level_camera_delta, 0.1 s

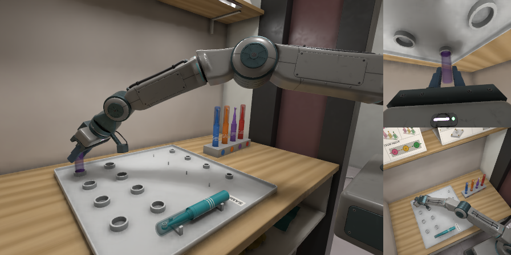R -340 221 579, -68 72 17, -24 0 -97, 25. Base. Camera 284, 1 21 98, 100 -3 0

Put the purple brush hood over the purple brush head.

R500495500500500500476 B500500500
